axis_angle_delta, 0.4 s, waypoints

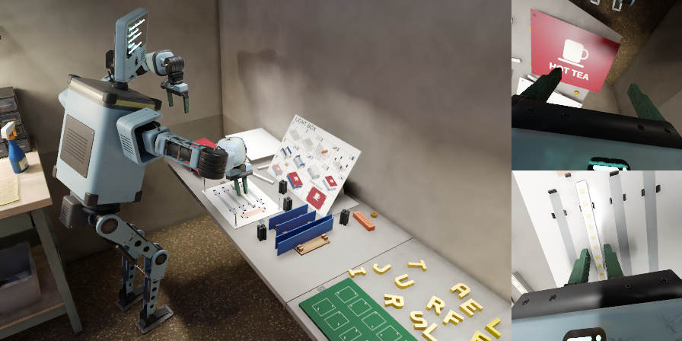R 331 -482 883, -6 -26 -96, -97 25 -1, 24. L 367 -17 1140, 0 -1 -100, -1 100 -1, 110. Base. Camera -661 -1490 1842, 63 59 -51, 69 -73 1

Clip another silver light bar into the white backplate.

right position: 0.0 0.0 0.4; rotation: 0.99 0.11 -0.08 0.3
left position: 0.0 0.0 -0.1
base: 0.0 0.0 0.0
